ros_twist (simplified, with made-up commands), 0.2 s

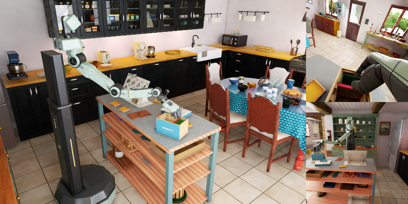R 562 -690 168, 35 -5 -93, 3 -100 6, 3, tips 19 40 149, 22 72 150, 8 52 90, -13 48 79. Base. Camera -694 -1856 1007, 60 70 -39, 76 -65 -1

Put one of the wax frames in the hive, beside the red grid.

twist: {linear: {x: -0.001, y: -0.003, z: 0.043}, angular: {x: 0.00, y: 0.00, z: 0.00}}
gripper: {position: 0.003}
thumb: {thumb_x: 0.000, thumb_y: 0.000, thumb_z: 0.000}
index: {index_x: 0.000, index_y: 0.000, index_z: 0.000}
middle: {middle_x: 0.000, middle_y: 0.000, middle_z: 0.000}
ring: {ring_x: 0.000, ring_y: 0.000, ring_z: 0.000}
cmd_vel: {linear: {x: 0.000, y: 0.000}, angular: {z: 0.00}}
